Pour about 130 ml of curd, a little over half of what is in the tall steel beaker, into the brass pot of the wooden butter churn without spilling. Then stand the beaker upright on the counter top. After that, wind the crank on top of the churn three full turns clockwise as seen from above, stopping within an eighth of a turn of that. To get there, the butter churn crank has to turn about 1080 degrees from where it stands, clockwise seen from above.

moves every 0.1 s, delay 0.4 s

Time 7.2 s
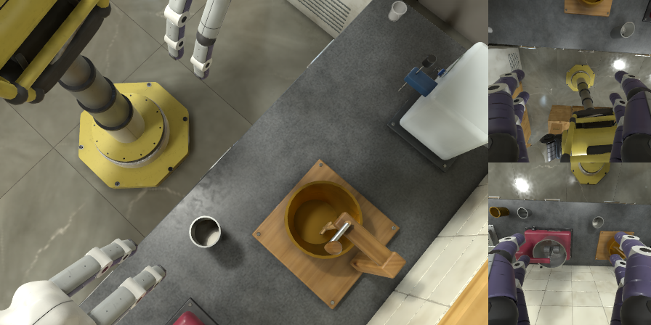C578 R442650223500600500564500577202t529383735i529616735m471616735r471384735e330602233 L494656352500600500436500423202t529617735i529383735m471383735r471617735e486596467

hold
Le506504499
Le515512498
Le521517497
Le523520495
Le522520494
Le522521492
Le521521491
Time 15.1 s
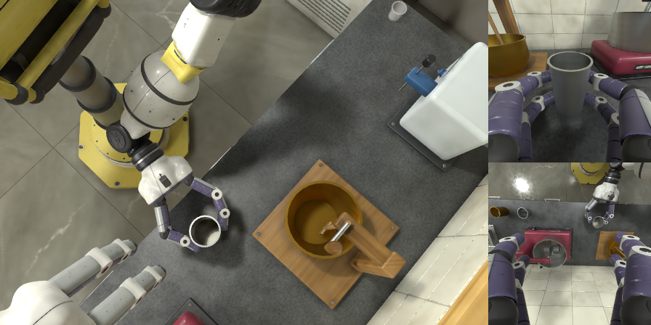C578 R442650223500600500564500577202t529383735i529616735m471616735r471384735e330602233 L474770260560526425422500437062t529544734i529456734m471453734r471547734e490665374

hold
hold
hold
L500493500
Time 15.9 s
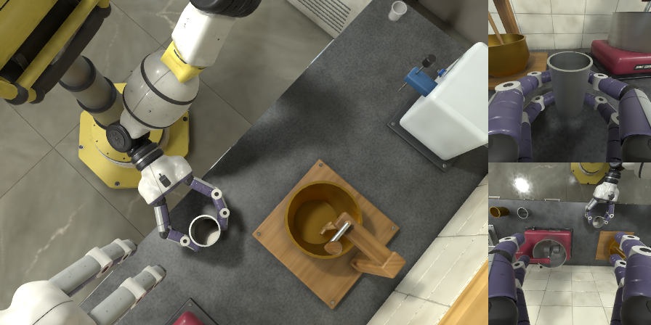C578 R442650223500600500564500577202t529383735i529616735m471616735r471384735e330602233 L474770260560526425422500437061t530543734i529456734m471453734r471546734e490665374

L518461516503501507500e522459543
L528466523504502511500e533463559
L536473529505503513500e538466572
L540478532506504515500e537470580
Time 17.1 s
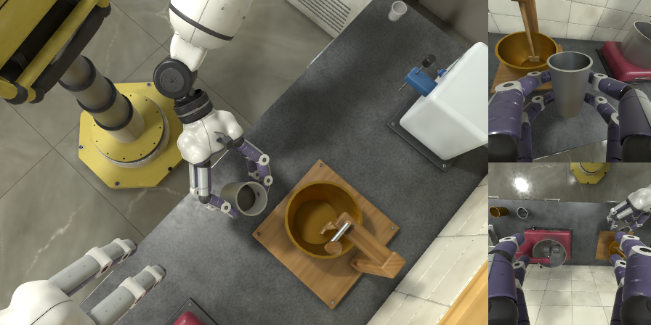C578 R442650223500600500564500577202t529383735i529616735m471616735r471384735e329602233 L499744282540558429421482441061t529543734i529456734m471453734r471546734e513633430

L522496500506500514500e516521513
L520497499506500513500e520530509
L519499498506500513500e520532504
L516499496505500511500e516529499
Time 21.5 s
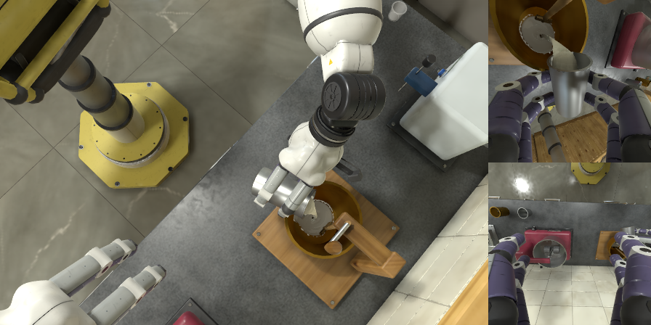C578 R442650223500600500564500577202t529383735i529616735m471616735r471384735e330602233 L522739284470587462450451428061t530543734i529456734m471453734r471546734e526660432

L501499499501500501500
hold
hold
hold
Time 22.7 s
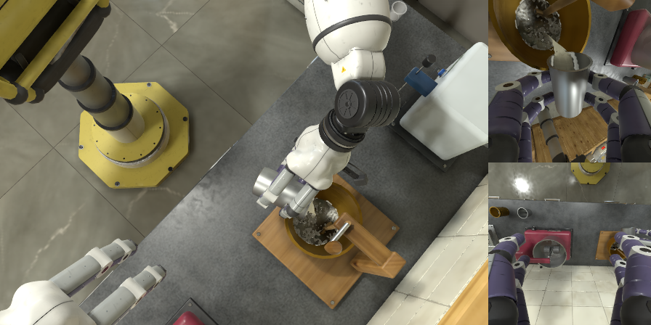C578 R442650223500600500564500577202t529383735i529616735m471616735r471384735e330602233 L523738283464586465454451426061t530543734i529456734m471453734r471546734e526663427

hold
hold
hold
hold
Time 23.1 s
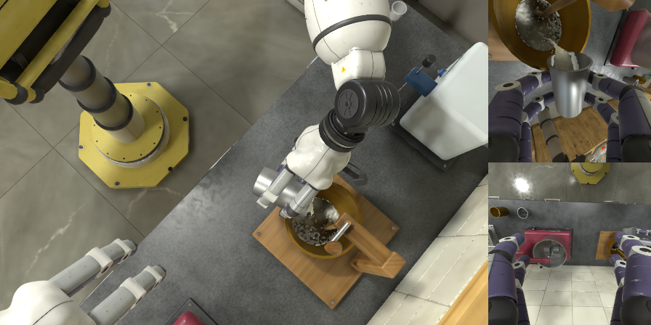C578 R442650223500600500564500577202t529383735i529616735m471616735r471384735e330602233 L523738283464586465454451426061t530543734i529456734m471453734r471546734e526663427

hold
hold
L499500501499500498500
L498501501497500495500e500490511
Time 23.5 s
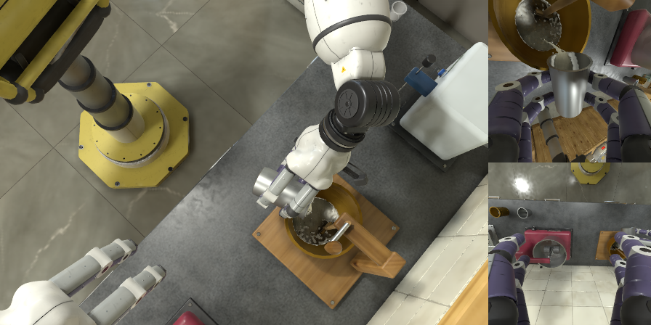C578 R442650223500600500564500577202t529383735i529616735m471616735r471384735e330602233 L523738283464586465454451426061t530543734i529456734m471453734r471546734e526663427

L497501502496500492500
L496500502495500491500
L496500502496500492500
L498500502497500494500
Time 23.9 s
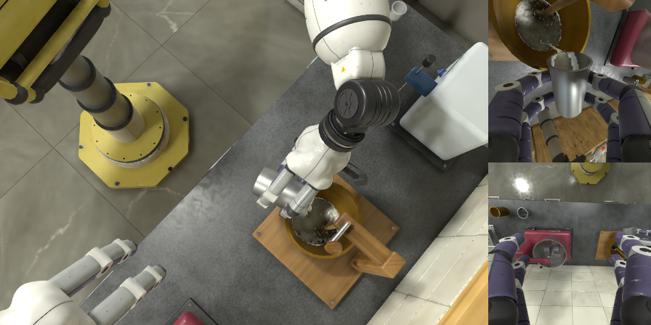C578 R442650223500600500564500577202t529383735i529616735m471616735r471384735e330602233 L523739283465587465453451427061t530543734i529456734m471453734r471546734e526663428

L499501501
L500501501499500500500
hold
hold
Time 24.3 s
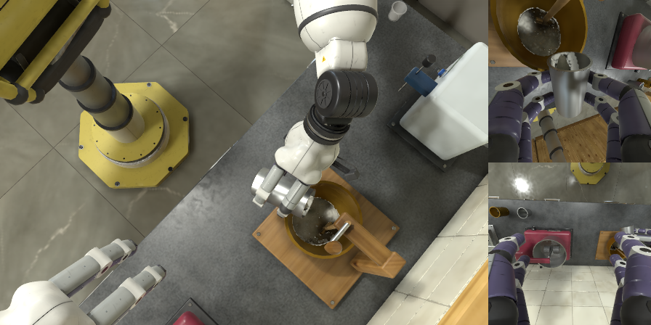C578 R442650223500600500564500577202t529383735i529616735m471616735r471384735e330602233 L522740284475588459447452429061t530543734i529456734m471453734r471546734e526657434

hold
hold
L500499500
hold
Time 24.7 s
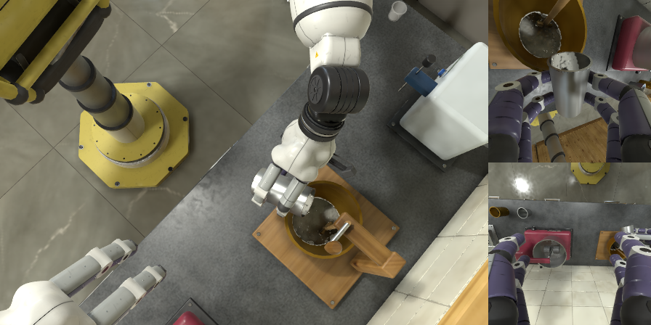C578 R442650223500600500564500577202t529383735i529616735m471616735r471384735e330602233 L522740284478588457446452430061t530543734i529456734m471453734r471546734e526657436

hold
hold
hold
hold
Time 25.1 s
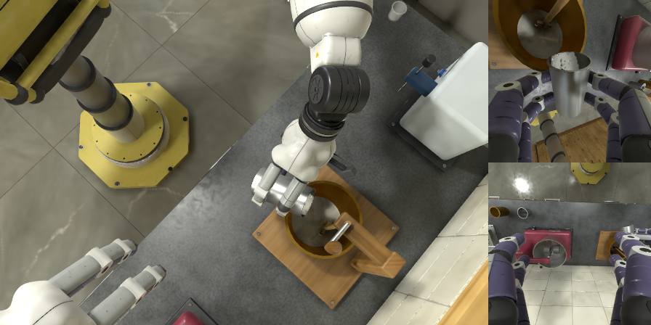C578 R442650223500600500564500577202t529383735i529616735m471616735r471384735e330602233 L522740284477588458446452430061t530543734i529456734m471453734r471546734e526657436

hold
hold
hold
hold
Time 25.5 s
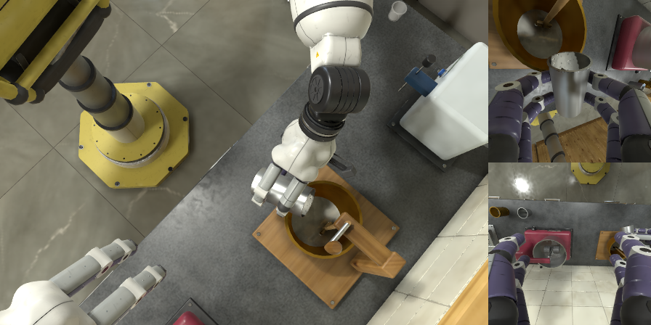C578 R442650223500600500564500577202t529383735i529616735m471616735r471384735e330602233 L522740284477588458446452430061t530543734i529456734m471453734r471546734e526657436

L500500501499500497500
L499501501498500495500
L497501502496500492500
L496501502494500489500
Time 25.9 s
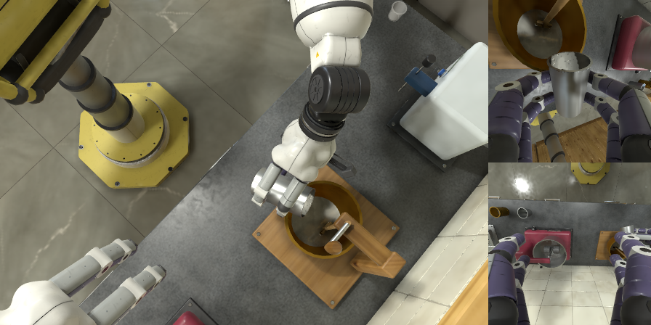C578 R442650223500600500564500577202t529383735i529616735m471616735r471384735e330602233 L522740284477588458446452430061t530543734i529456734m471453734r471546734e526657436

L493501503493500487500
L490501503492500485500
L488500504492500484500e485461512
L485499505492500484500e479455507
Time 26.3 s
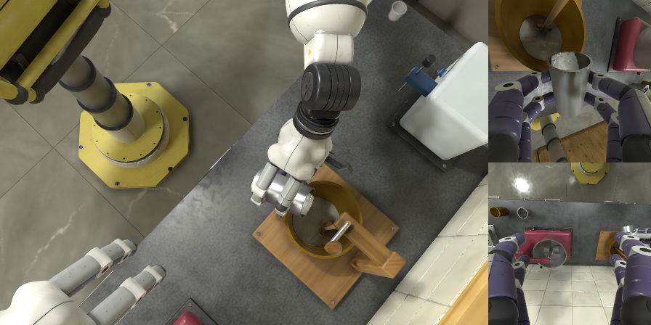C578 R442650223500600500564500577202t529383735i529616735m471616735r471384735e330602233 L522741284483588455443454432061t530543734i529456734m471453734r471546734e526654439

L482499506492500484500e474452501
L480499506493499485500e468451493
L480500505494499486500e469458487
L480502503496500487500e485481489
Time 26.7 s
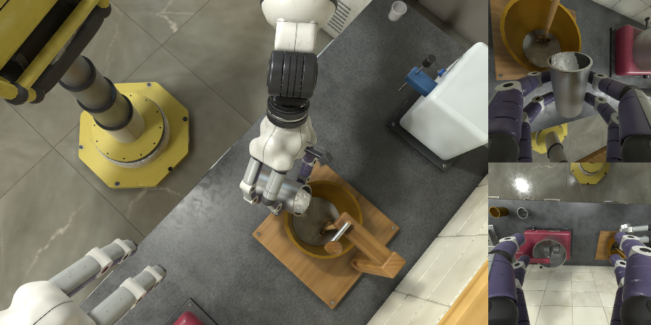C578 R442650223500600500564500577202t529383735i529616735m471616735r471384735e330602233 L520741284499585447436458436061t530543734i529456734m471453734r471546734e522643445

L481504501496500488500e505509494
L479506497495499488500e517530490
L472508491493499485500e516535477
L464509482492498483500e506531456
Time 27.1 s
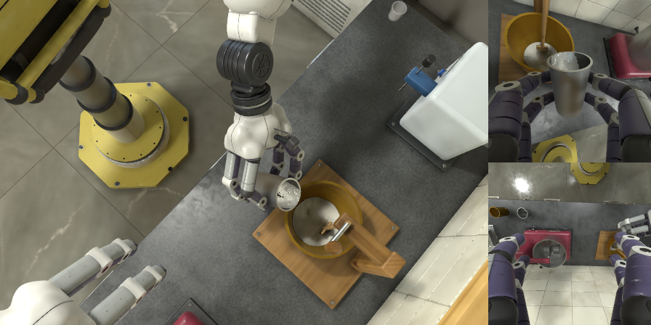C578 R442650223500600500564500577202t529383735i529616735m471616735r471384735e330602233 L514741285517575437428466440061t530543734i529456734m471453734r471546734e511624443

L460511476491498482500e494526438
L458515471492498482500e483524426
L458517468492498483500e474525419
L458519467493497484500e467528418
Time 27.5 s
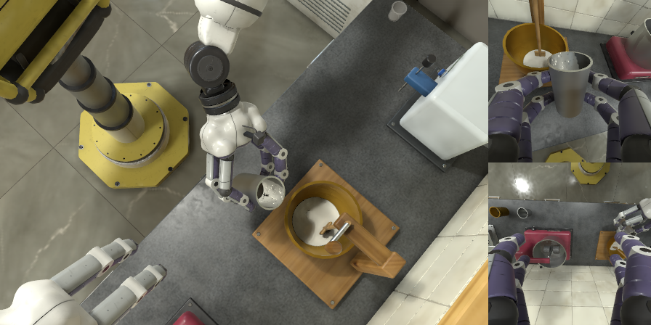C578 R442650223500600500564500577202t529383735i529616735m471616735r471384735e330602233 L506742285532566432423476441061t530543734i529456734m471453734r471546734e515632438

L461520469493497485500e462530422
L465526473495497487500e461534430
L475532480496498490500e469535446
L484537489498499494500e479535462
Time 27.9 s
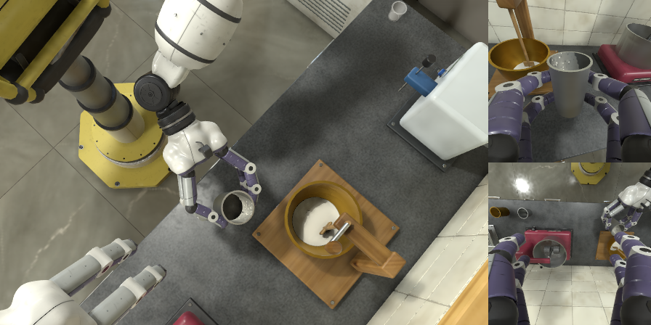C578 R442650223500600500564500577202t529383735i529616735m471616735r471384735e330602233 L489747273550545426420490440061t530543734i529456734m471453734r471546734e509642410

L494536496e491531478
L498530499e497523488
L500522501e499514494
L500514501
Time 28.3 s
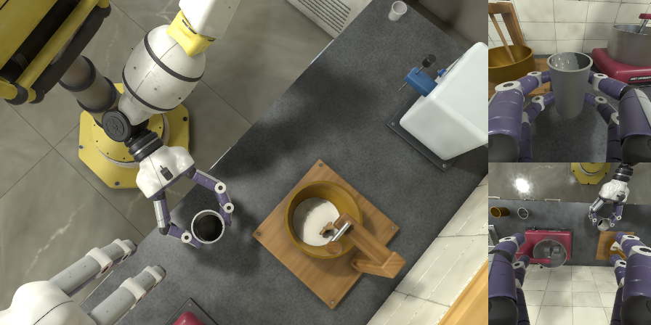C578 R442650223500600500564500577202t529383735i529616735m471616735r471384735e330602233 L476756262560529425422499437061t530543734i529456734m471453734r471546734e495655382

hold
L500501500
hold
hold
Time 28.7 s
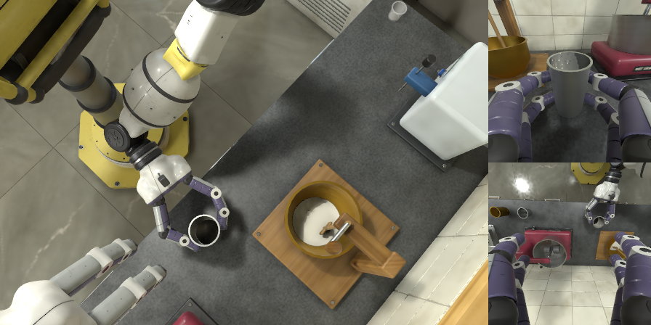C578 R442650223500600500564500577202t529383735i529616735m471616735r471384735e330602233 L474769261561527425422500437061t530543734i529456734m471453734r471546734e492666375

L500501500500500500500t500485497i500522495m500523495r500478495
Lt500497500i500504500m500504500r500496500
Lt500502500i500498500m500498500r500502500
Lt500503500i500497500m500497500r500503500
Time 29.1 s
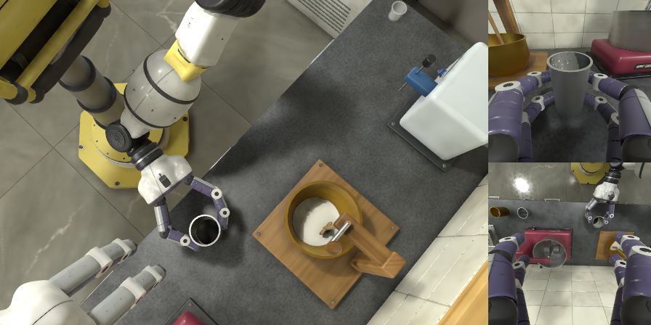C578 R442650223500600500564500577202t529383735i529616735m471616735r471384735e330602233 L474770261560527425422500437061t530543734i529456734m471453734r471546734e492666375

Lt500508500i500492500m500493500r500507500
Lt500522500i500478500m500480500r500521500
Lt500523500i500477500m500480500r500521500
Lt500515500i500484500
